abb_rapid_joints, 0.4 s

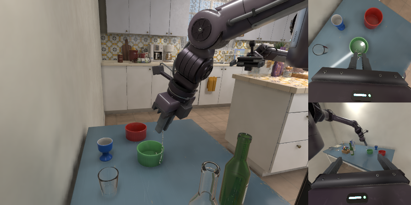R joints -37 46 18 142 -52 27 -141, 284 -66 294, 16 98 -11, 99 -16 -4, 110. L joints 35 96 -57 107 -43 -1 -93, 448 454 133, 40 -11 -91, -26 -97 0, 14. Torso joints 784. Camera 248 856 354, 47 -83 -31, -86 -50 3
T_ROB_R: MoveAbsJ [-37.3,46.0,17.6,142.5,-52.0,26.7,-140.8], vmax, fine, tool0;
T_ROB_R: g_MoveTo 110.0;
T_ROB_L: MoveAbsJ [35.4,95.6,-57.5,106.9,-42.9,-0.6,-93.3], vmax, fine, tool0;
T_ROB_L: g_MoveTo 14.2;
Set_torso [784.4];

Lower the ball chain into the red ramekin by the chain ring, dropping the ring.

T_ROB_L: MoveAbsJ [35.3,96.0,-57.7,107.3,-42.2,-0.6,-93.2], vmax, fine, tool0;
T_ROB_L: g_MoveTo 11.3;
